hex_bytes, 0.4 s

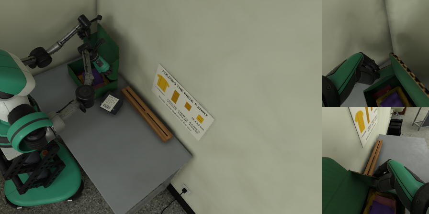R -74 1262 1091, 35 79 50, 63 20 -75, 0, tips 16 43 122, 20 55 125, 5 58 125, -13 62 122, -28 55 109. L -243 1260 1324, 24 97 -4, 54 -17 -82, 0, tips 15 -37 124, 24 -49 124, 4 -52 124, -12 -53 121, -27 -50 109. Base. Camera 1534, 16 82 54, 98 -19 0

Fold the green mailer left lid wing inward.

7EF78C81176682B8CFFE78008008008008008008008008008008008008008008007F987981482D8E55A8FFF800800800800800800800800800800800800800800800800800800
